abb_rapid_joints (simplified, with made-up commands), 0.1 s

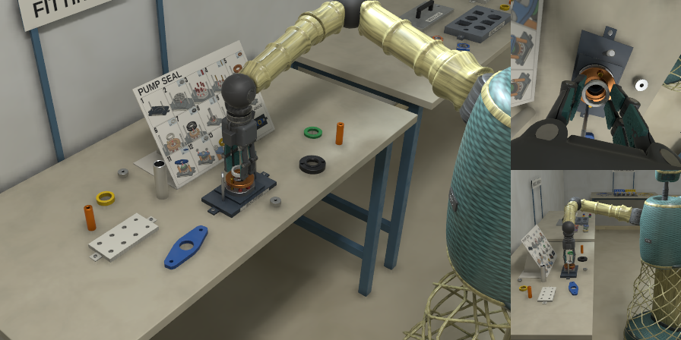R joints 107 57 69 112 96 81 3, 689 -278 93, 0 0 -100, -77 64 0, 44. Torso joints 620. Base. Camera 632 1157 1112, 1 -81 -58, -100 -1 0
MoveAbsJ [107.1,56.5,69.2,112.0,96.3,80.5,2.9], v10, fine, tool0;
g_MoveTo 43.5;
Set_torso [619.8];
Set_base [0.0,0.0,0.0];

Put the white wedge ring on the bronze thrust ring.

MoveAbsJ [105.9,56.7,69.9,112.1,95.4,80.3,3.1], v50, fine, tool0;
g_MoveTo 35.9;
Set_torso [620.9];
